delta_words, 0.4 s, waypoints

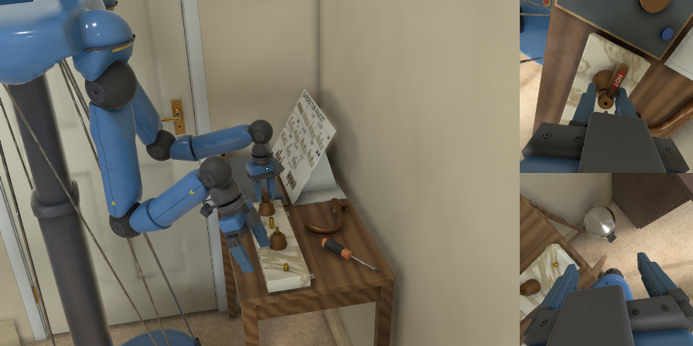R -53 790 1086, 35 93 -14, -38 0 -93, 94. L -35 910 1567, 0 100 0, 92 0 40, 33. Base. Camera 1009, -3 47 88, 100 6 0

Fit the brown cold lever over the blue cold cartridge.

R down 1 L up 15 away 1 tipaway 0 B501500500
